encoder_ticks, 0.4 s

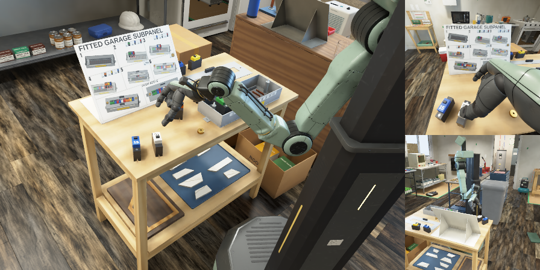R joints -87 11 121 -28 -90 76, 192 560 150, -12 54 -83, 98 21 0, 57, tips 20 4 148, 20 108 150, 7 52 89, -13 49 79. Torso joints 608. Base. Camera -681 572 797, 75 -14 -64, -9 -99 10
1060,2172,3425,1733,1020,2908,57,20,4,148,20,108,150,7,52,89,-13,49,79,608,0,0,2048

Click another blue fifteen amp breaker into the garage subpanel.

981,2266,3283,1657,982,2988,57,20,4,148,20,109,150,7,52,89,-13,49,79,608,0,0,2048
